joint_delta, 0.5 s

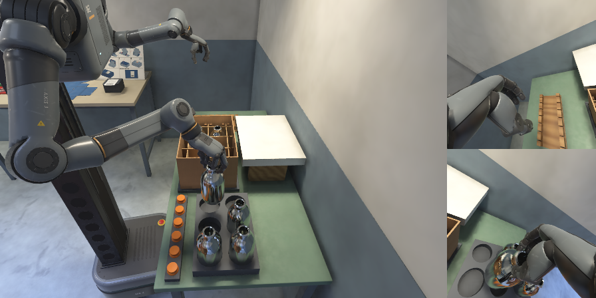R joints -12 42 -35 122 -11 -76 79, 427 -260 299, 0 0 -100, 86 -51 0, 30, tips 17 22 123, 25 68 125, 6 70 125, -13 42 57. L joints -11 50 0 129 23 -80 50, 479 400 453, 1 0 -100, -90 -43 -1, 44, tips 17 -16 124, 26 -77 124, 6 -77 125, -13 -40 66. Torso joints 913. Base. Camera 332 -850 832, 17 77 -61, 98 -21 1

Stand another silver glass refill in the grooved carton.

R661451424570567373380485t502520495i499490498m500489496r500501499 L499499499498499503500501t500500500i500500500m500499500r500500500 T501 B500500500
